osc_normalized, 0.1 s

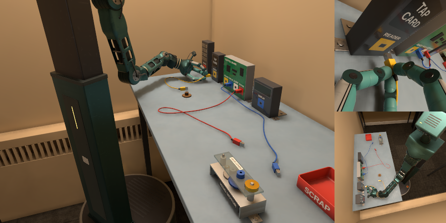R 498 -187 39, 12 -95 -29, -94 -20 28, 6, tips 0 -6 150, 12 7 153, -12 7 153. Base. Camera -589 -867 461, 67 60 -44, 64 -77 -6

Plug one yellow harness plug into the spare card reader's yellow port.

[0.012, -0.002, 0.007, 0.021, -0.023, 0.027, 1.00, 0.000, -0.011, 0.008, 0.006, 0.006, 0.006, -0.011, 0.005, 0.007, 0.000, 0.000, 0.000]
